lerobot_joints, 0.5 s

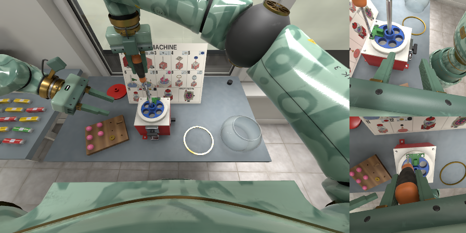R joints 105 -14 -80 56 132 -124 -76, 502 118 294, 1 1 -100, 15 -99 -1, 29. L joints 104 82 -106 120 153 -63 123, 389 226 236, -2 -80 -60, -100 2 0, 46. Torso joints 280. Base. Head 0 60. Camera 156 0 559, 50 0 -86, -1 -100 0
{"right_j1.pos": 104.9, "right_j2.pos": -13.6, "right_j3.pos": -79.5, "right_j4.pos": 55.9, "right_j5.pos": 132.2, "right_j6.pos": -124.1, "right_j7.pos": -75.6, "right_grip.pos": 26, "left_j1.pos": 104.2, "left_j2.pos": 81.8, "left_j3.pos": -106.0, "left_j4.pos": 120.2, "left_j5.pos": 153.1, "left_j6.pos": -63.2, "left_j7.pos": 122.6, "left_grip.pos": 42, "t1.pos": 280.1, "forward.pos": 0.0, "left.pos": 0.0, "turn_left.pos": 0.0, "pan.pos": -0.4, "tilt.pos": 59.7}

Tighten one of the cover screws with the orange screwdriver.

{"right_j1.pos": 113.4, "right_j2.pos": -12.9, "right_j3.pos": -94.0, "right_j4.pos": 56.6, "right_j5.pos": 140.6, "right_j6.pos": -111.3, "right_j7.pos": -18.3, "right_grip.pos": 17, "left_j1.pos": 104.3, "left_j2.pos": 81.8, "left_j3.pos": -105.9, "left_j4.pos": 120.2, "left_j5.pos": 153.2, "left_j6.pos": -63.4, "left_j7.pos": 122.9, "left_grip.pos": 42, "t1.pos": 278.9, "forward.pos": 0.2, "left.pos": -0.1, "turn_left.pos": 0.0, "pan.pos": -0.4, "tilt.pos": 59.7}
